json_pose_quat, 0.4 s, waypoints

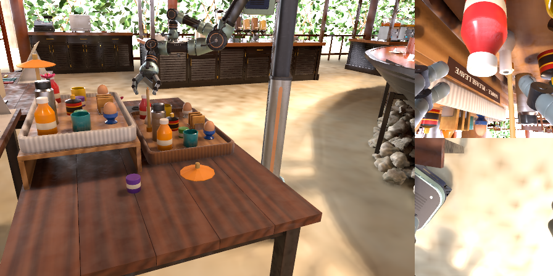R 564 -247 1027, 2 -1 -100, 69 -73 2, 126, tips 0 -75 145, 12 74 147, -12 74 147. L 531 405 923, -1 64 -77, -100 -2 -1, 69, tips 0 44 146, 12 -42 146, -12 -42 146. Base. Camera 45 1763 1259, 13 -92 -37, -99 -15 3
{"right": {"position": [0.564, -0.247, 1.027], "rotation": [0.009, 0.929, 0.370, 0.006], "gripper": 0.126, "thumb": [0.000, -0.075, 0.145], "index": [0.012, 0.074, 0.147], "middle": [-0.012, 0.074, 0.147]}, "left": {"position": [0.531, 0.405, 0.923], "rotation": [0.242, -0.674, 0.655, 0.242], "gripper": 0.069, "thumb": [0.000, 0.044, 0.146], "index": [0.012, -0.042, 0.146], "middle": [-0.012, -0.042, 0.146]}, "base": [0.000, 0.000, 0.000]}

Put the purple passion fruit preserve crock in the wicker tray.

{"right": {"position": [0.565, -0.247, 1.026], "thumb": [0.000, -0.075, 0.146]}, "left": {"position": [0.527, 0.419, 0.964], "rotation": [0.125, -0.814, 0.536, 0.187], "index": [0.012, -0.043, 0.146], "middle": [-0.012, -0.043, 0.146]}}
